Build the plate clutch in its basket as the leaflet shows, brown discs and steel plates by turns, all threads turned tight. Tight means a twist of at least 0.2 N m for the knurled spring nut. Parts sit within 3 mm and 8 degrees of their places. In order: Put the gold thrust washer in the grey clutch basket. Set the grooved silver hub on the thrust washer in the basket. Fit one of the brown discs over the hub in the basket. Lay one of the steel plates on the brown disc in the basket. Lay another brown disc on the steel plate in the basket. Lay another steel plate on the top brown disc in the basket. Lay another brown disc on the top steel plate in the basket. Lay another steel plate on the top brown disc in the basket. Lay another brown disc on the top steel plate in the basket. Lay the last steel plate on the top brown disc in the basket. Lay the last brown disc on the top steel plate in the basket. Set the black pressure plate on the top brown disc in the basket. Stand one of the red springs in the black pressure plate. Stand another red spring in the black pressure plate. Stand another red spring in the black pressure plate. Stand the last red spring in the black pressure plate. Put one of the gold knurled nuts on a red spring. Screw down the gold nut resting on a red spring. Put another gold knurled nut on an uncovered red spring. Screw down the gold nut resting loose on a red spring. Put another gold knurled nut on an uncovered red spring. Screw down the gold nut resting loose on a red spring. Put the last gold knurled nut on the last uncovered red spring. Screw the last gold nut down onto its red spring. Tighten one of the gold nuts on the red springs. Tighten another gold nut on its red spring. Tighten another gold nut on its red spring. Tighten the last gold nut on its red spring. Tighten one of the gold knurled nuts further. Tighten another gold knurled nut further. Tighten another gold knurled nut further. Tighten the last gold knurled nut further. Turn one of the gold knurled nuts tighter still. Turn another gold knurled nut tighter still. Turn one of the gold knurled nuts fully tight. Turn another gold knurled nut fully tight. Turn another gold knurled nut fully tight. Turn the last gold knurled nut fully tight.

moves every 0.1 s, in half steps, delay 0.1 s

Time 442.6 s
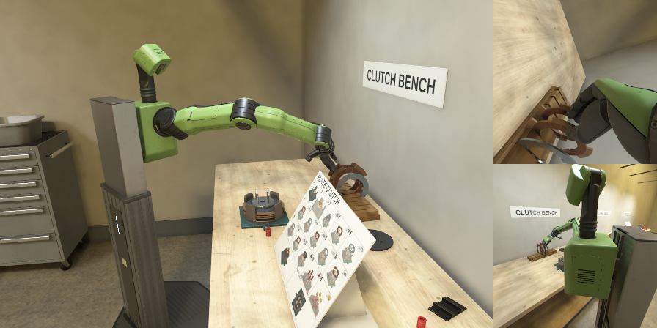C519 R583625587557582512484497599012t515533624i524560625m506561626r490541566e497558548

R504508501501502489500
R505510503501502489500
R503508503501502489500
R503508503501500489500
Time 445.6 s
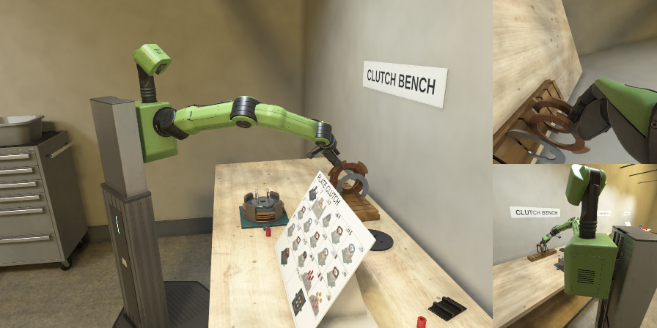C519 R587619588560579509487499599000t515540624i522553625m504552625r490542556e497555549

R511422503498500507500
R511410501499500504500
R508400499499502504500
R503392497502504506500
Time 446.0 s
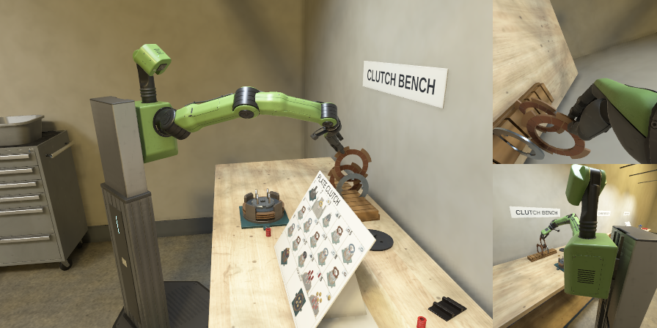C519 R590603588556583508487499599000t515540624i523553626m504553625r490542556e499548555

R497392499502506508500
R485396507502506512500
R472410518502506520500
R459446536500504527500
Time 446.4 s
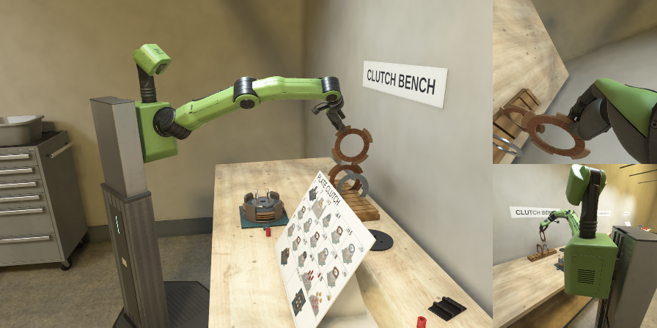C519 R589581588551586508490497599000t515540624i523553626m504553625r490542556e499541561

R452484552498500534500e502478531
R450512560497498535500
R451520562496496533500
R455524550496496527500
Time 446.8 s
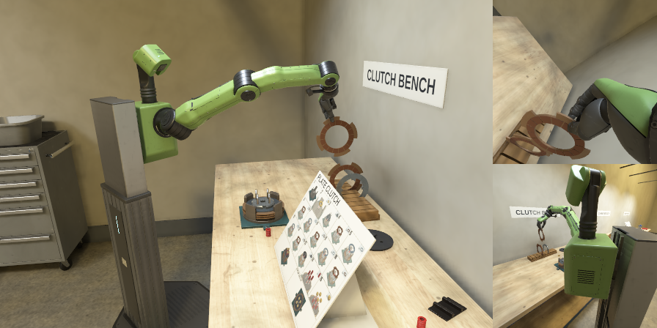C519 R579575597530595507492496600000t515540624i523553626m504553625r490542556e499535568

R467512536497496518500
R481506519
Rt501519492i498488495m501490494r500501500
hold
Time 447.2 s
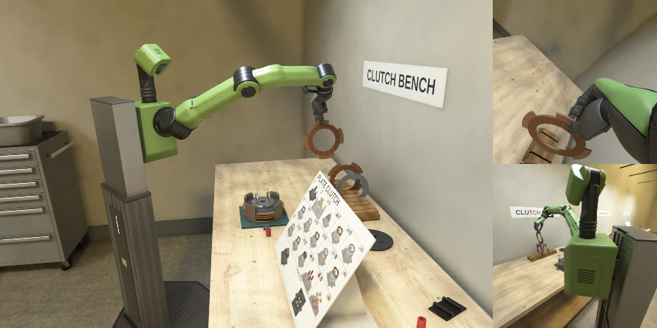C519 R572579606517599505490497599000t515540624i523553626m504553625r490542556e499533571

R499498498
hold
hold
hold
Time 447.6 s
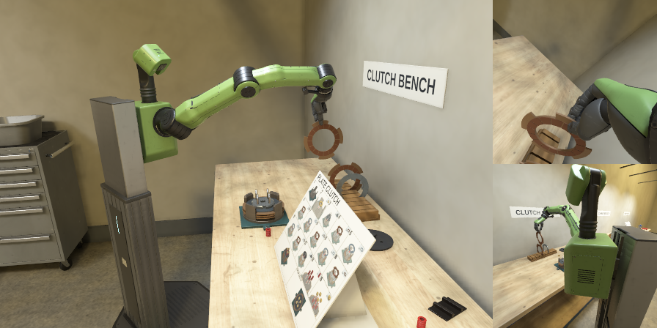C519 R572579605516598505490496599000t515540624i523553625m507552625r490543556e499533570

R498496501
hold
hold
hold
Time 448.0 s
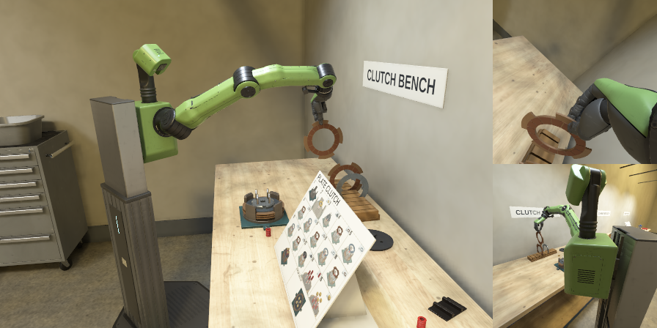C519 R571579605516598505490496599000t515540624i523553625m507553625r490543556e499533570

R498496501
R500486500e500488500
R500470500e500472500
R498456501e500458500
R498446501e499454503
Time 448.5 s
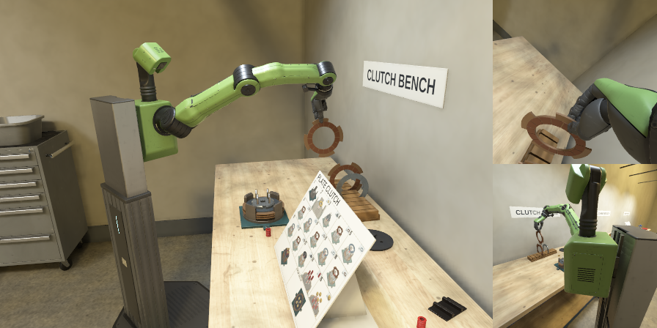C519 R572576605517598505490496599000t515540624i523553625m507553625r490543556e499531570

R498448501e499454503
R498454501e500456500
R500456500e500456500
R500454500e500454500
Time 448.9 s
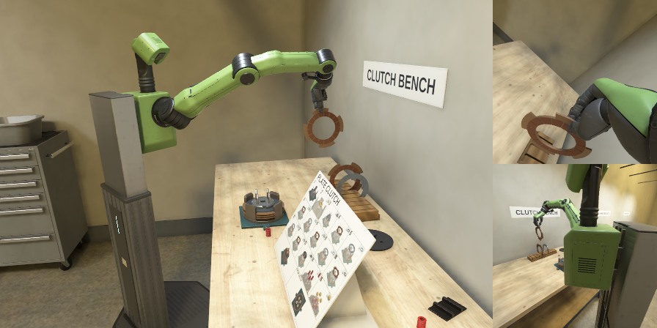C519 R571566605517598505490496599000t515540624i523553625m507553625r490543556e498521571

R498452501e500454500
R499456503t502520492i498489495e500456500
R499454503e500456500
R500456500e500456500
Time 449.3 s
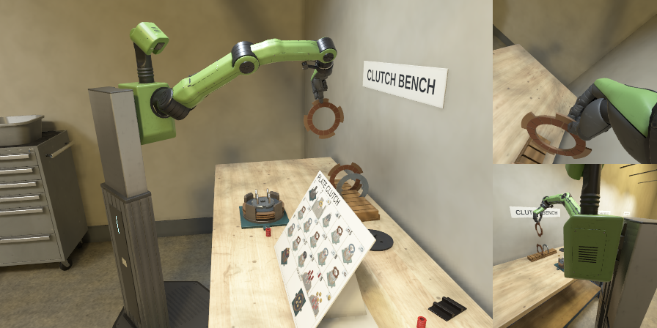C519 R571556605517598505490496599000t515540624i523552625m507552625r490543556e498512571

R500460500e502458499
R500472500e501464497
hold
hold
